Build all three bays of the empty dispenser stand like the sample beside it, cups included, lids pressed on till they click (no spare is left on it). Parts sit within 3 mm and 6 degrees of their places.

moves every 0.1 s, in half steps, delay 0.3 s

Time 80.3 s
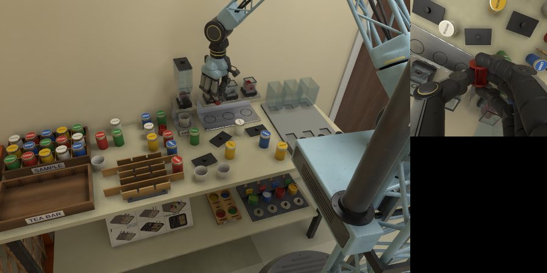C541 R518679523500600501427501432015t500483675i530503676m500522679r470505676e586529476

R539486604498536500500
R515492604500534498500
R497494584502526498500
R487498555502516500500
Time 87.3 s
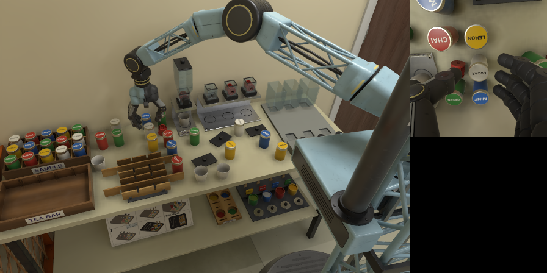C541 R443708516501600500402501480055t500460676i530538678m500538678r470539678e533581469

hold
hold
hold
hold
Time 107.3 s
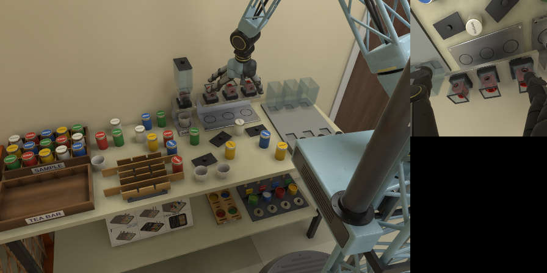C541 R539680535502596529400500508152t500408676i530625657m500590678r470624657e571520455

R519506490498510500500t500510499m500490499
R523508490498512500500t500509499m500490499
R527510488498512498500t500507500m500490500
R529512484498514498500t500506499m500489500
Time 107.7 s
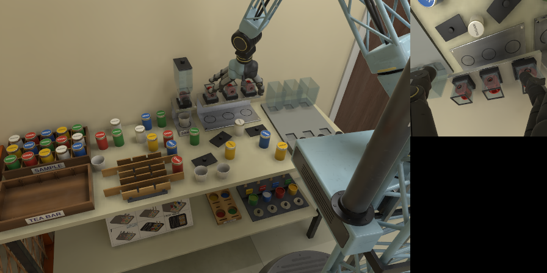C541 R541681533503596528401500511140t500417677i530624658m500580678r470625656e571520455

R532512481500516498500t500506499m500489500
R536514481500518498500t500507499m500488500
R538514479498520498500t500508500m500489500
R540514479498520498500t500509500m500488500
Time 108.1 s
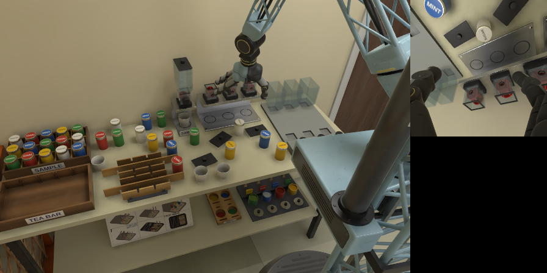C541 R547683531506596527402501521118t500426676i530624658m500567678r470625657e570520454

R538512479500518498500t500509500m500488500
R538512479500518498500t500509500m500488500
R538514479500520498500t500509500m500488500
R540514481500520498500t500509500m500488500
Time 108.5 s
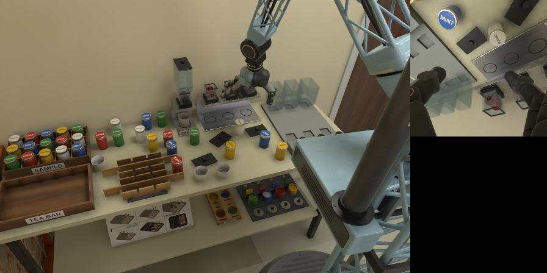C541 R555686526511596525406502534096t500434676i530624658m500553678r470625657e568520452

R538514479500520498500t500510500m500488500
R538514479500520498500t500510500m500495500
R538516479500518496500t500510500m500495500
R538514481500518496500t500511500m500496500
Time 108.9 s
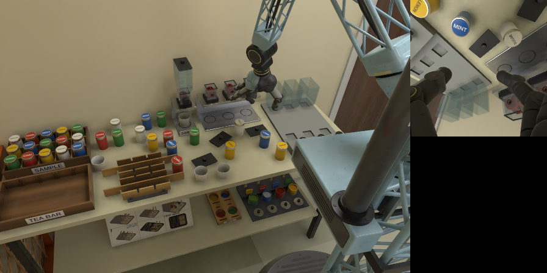C541 R564689522515596524412502548072t500444676i530624658m500539678r470625657e565521451

R538514479502520496500t500512500
R540514479502520498500t500512500
R538514479502518498500t500501500m500497500
R540514481502518496500t500503499i500499501m500493498r500497502
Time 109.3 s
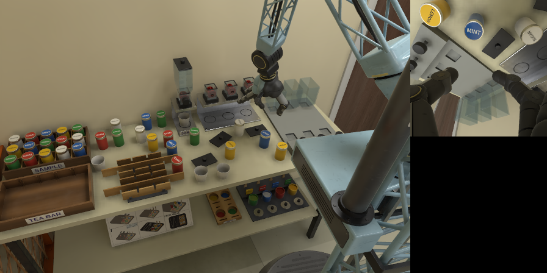C541 R572692518520596521420504560054t500455676i530624658m500533678r470625657e562522450

R538514479502518496500t500502500i500501499m500501500r500499500
R538514479502520496500t500505500r500501499
R538514479502520496500m500504501
R538514479502518496500t500501500i500501499m500497500r500501500
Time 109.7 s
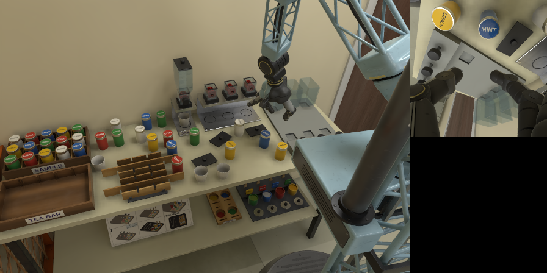C541 R580695513525595520429504570043t500461676i530623658m500528677r470623658e559524449

R538514479502518496500t500501500m500501500
R540514479502518496500t500501500i500502498m500501500r500499501
R538514481504520496500
R538514479504518496500r500501499
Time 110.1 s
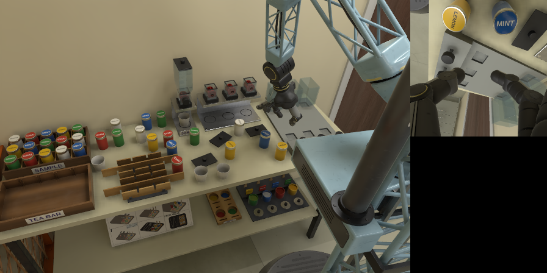C541 R588698509530594518440504580042t500465676i530623659m500530678r470625656e555527449

R538514479504518496500i500503497
R536512481504518496500
R534512483502516496500
R529512484502514496500r500502498
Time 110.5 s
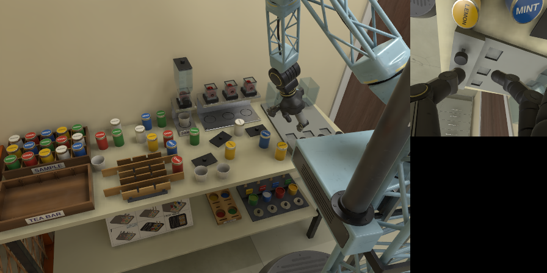C541 R596701504534593516451503587043t500466676i530623659m500532678r470624658e552531450

R525510488502512498500
R521508490502510498500
R517506489502508498500
R513504493502506498500
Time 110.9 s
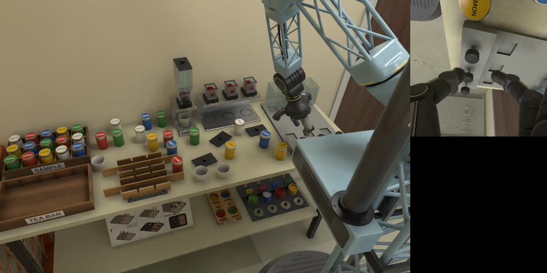C541 R603704501538591514462501592042t500466676i530622659m500532678r470623659e549535451

R510502495502504498500
hold
hold
hold
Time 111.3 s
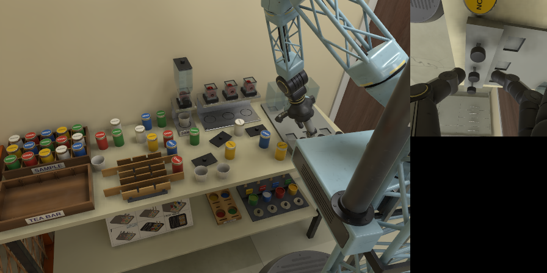C541 R607705499540591514467500594042t500466676i530622659m500532678r470623659e548537452

R500518498
R498534498
R498540498
R498536500
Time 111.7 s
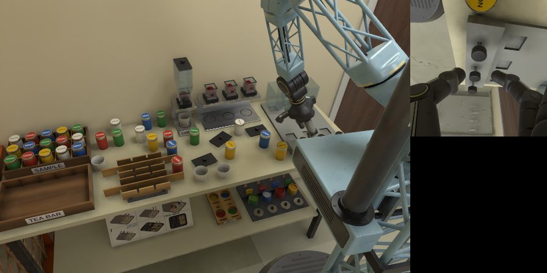C541 R607705499540591514467500595042t500466676i530622659m500532678r470623659e547537452

R500534500
R500528500t500501500i500502498m500499500r500502498
R500516500t500505500m500495500
R500506500t500508500m500492500
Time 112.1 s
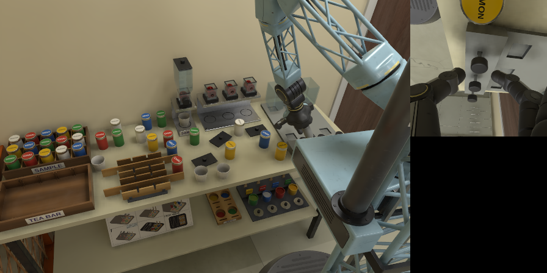C541 R607714499540591514467500595042t500466676i530622659m500532678r470623659e544544456

Rt500511500i500503497m500489500
Rt500502500m500499500
Rt500504499i500502498m500494498r500501499
Rt500506498i500499501m500489496r500498502
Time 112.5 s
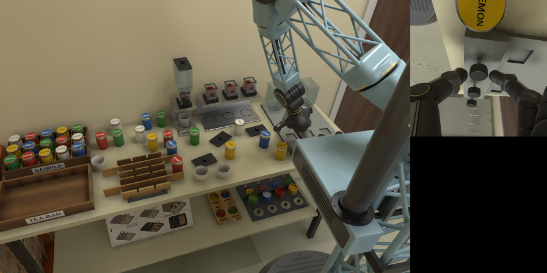C541 R607717499540591514467500595032t500471676i530621660m500526678r470622660e543548458

Rt500510497i500495504m500484495r500494505
R500496500i500493506r500492506
R500478498t500511497i500492506r500491506
R500458500i500493505r500494505
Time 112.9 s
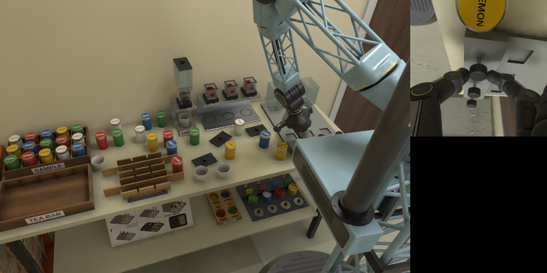C541 R607717499540591514467500595025t500474675i530619662m500522677r470620661e543548458

R498440502502502502500i500495503r500498501
R490430503506506503500i500499501m500485495r500501499
R465432509517512509500i500501499r500499501
R443442513529520515500r500495503
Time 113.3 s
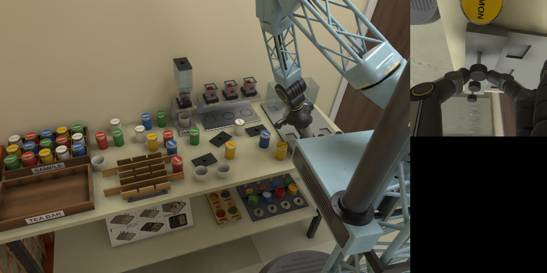C541 R607711499540591514467500595024t500475675i530608670m500522677r470608670e544544456

R424462520536526521500
R412480525542528528500r500498501
R403492528545530532500r500498501
R401498528545532536500
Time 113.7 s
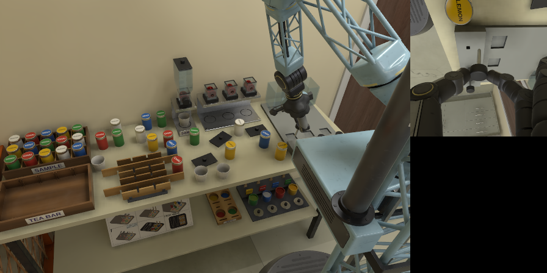C541 R598697501534591524479483596024t500475675i530604673m500522677r470606672e547531443

R397502527543532538500
R399502528543530542500r500498501
R397504527542528544500
R399504528540528548500
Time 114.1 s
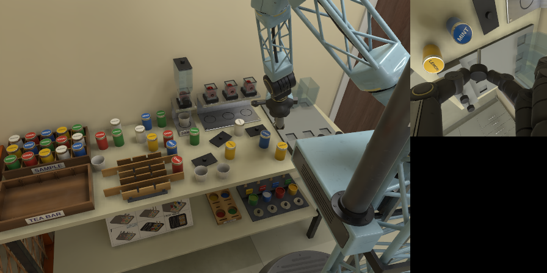C541 R577695507520587546509452587024t500475675i530603674m500522677r470603673e542530432

R397504529538526549500r500498501
R397504529538524551500
R397506529538522553500
R397506529535518555500
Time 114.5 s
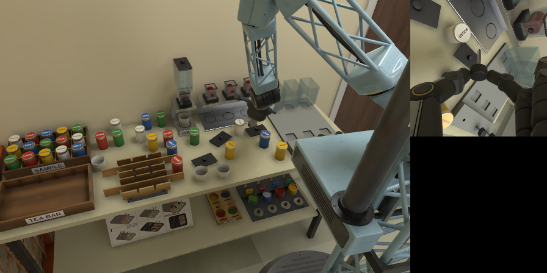C541 R555696514506574567544438565024t500475675i530603674m500522677r470602674e536535428

R401504530531516555500r500498501
R407504526530512553500e463566513
R428504520523508542500
R449506512516504529500
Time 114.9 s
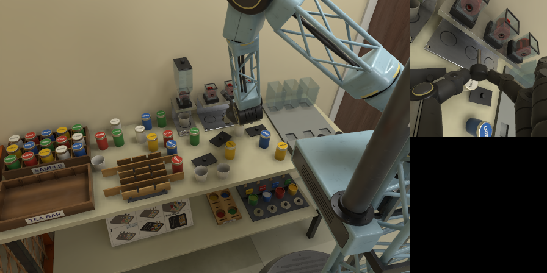C541 R533696520493555583575448541024t500475675i530603674m500522677r470600674e530544432

R477502508509502515500
R492502503
R498500500
hold
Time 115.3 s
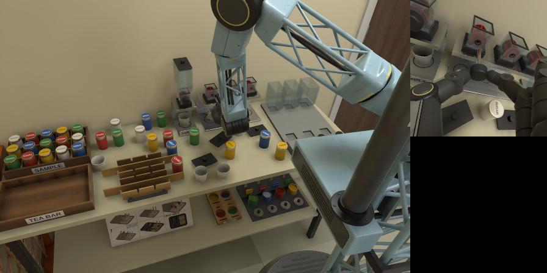C541 R520696524486540591589465529024t500475675i530603674m500522677r470599675e524555434

hold
R497498506502498502500
R493496509504498502500
R493496511
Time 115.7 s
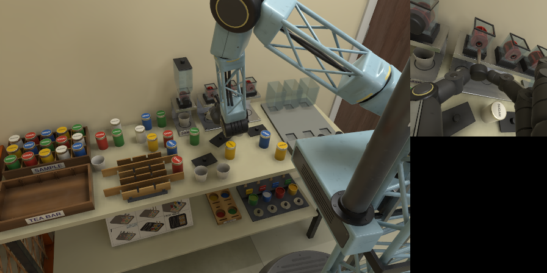C541 R519696524486539591589465529024t500475675i530603674m500522677r470599675e524556434

R493498511
R495498514
R497500514
R497500512
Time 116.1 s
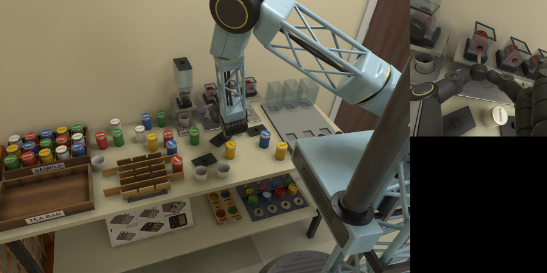C541 R518696526485538591589465529024t500475675i530603674m500522677r470599675e524557435

R497498510
hold
R500498502
R500500500
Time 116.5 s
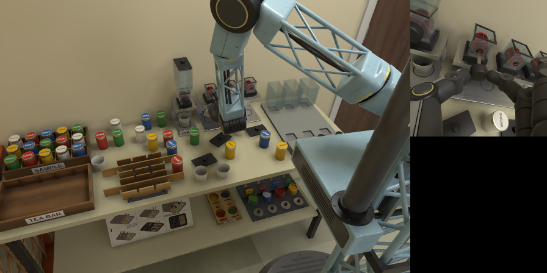C541 R517696529485538591589465529024t500475675i530603674m500522677r470599675e524557436

hold
hold
R500500504
R497500508
R497500512
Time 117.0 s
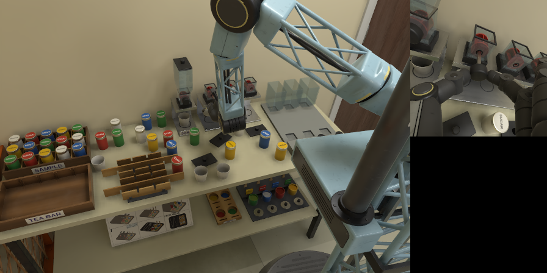C541 R517696529485538591589465529024t500475675i530603674m500522677r470599675e524557436

R497498510
R497498510
R497500510
R497500512
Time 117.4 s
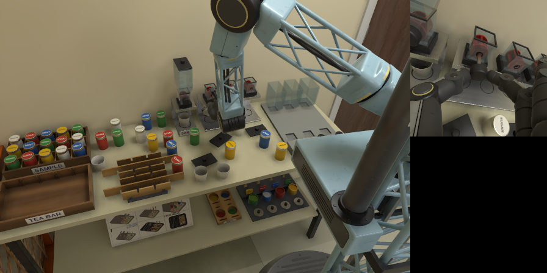C541 R516696531485538591589465529024t500475675i530603674m500522677r470599675e524557437

R497500512
R497500510
R497500510
R497498510
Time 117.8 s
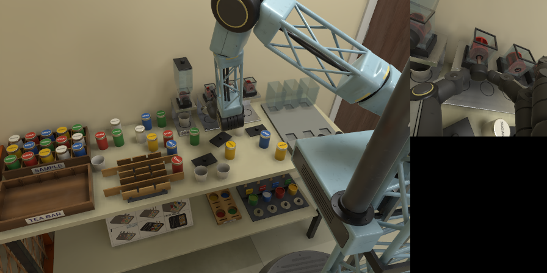C541 R515696533485538591589465529024t500475675i530603674m500522677r470599675e525558438

R497498510
R497500510
R497500510e498504500
R497500512e498502500
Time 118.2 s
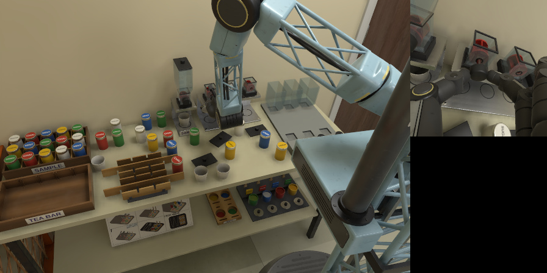C541 R515696535485538591589465529024t500475675i530603674m500522677r470599675e525558439

R495500510e500502502
R497500510e502500504
R497500510e502500504
R497500510e502500504
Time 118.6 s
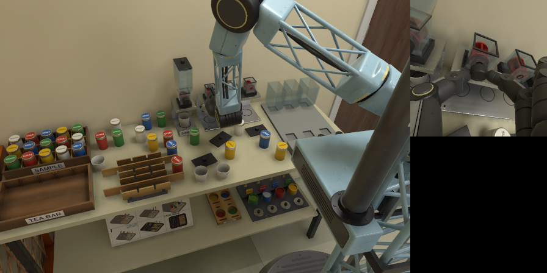C541 R514696538485538591589465529024t500475675i530603674m500523677r470599675e525559440

R497500510e500502502
hold
hold
R500500500
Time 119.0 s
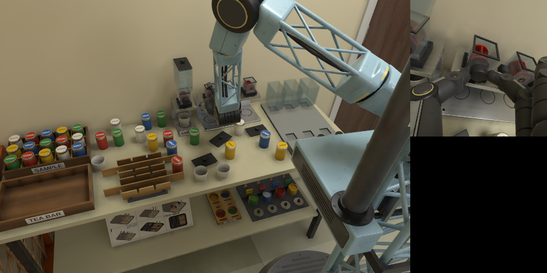C541 R513696540485538591589465529024t500475675i530603674m500523677r470599675e525559441

hold
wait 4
Rt500505498i500503498m500492497
Rt500501500i500501500m500499500
Rt500499500m500501500
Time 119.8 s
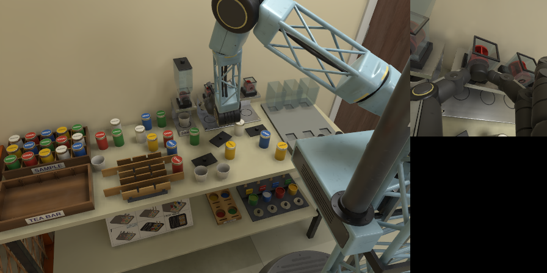C541 R513696540485538591589465529024t500475675i530603674m500523678r470599675e525559441

hold
Rt500498500
Ri500498501m500500499
Rt500494500i500503498m500504500r500505497
Rt500491500i500513491m500508500r500515491
